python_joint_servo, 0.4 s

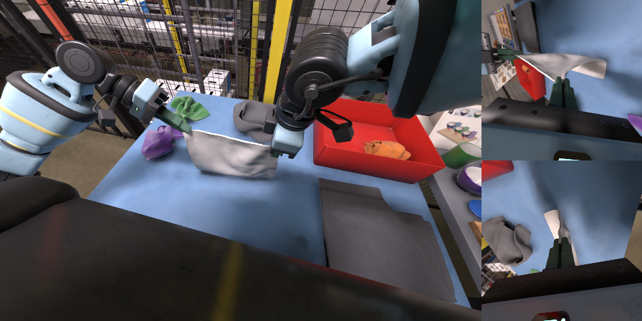R joints 152 13 -117 109 -69 58 -6, 444 -3 197, 15 10 -98, -99 0 -15, 3. L joints 66 58 -21 116 107 -85 -144, 446 233 212, 7 -72 -69, 19 69 -70, 2. Torso joints 407. Base. Head 14 54. Camera 184 18 502, 56 14 -81, 25 -97 0
right.servo_j([2.654, 0.222, -2.043, 1.897, -1.204, 1.018, -0.096])
right.gripper.move(0.003)
left.servo_j([1.144, 1.014, -0.370, 2.023, 1.864, -1.477, -2.512])
left.gripper.move(0.002)
torso.move(0.407)
base.move(0.000, 0.000, 0.000)
head.move(0.251, 0.951)

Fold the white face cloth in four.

right.servo_j([2.636, 0.194, -2.067, 1.977, -1.242, 0.980, 0.000])
right.gripper.move(0.000)
left.servo_j([1.004, 1.096, -0.338, 2.137, 1.848, -1.395, -2.435])
left.gripper.move(0.001)
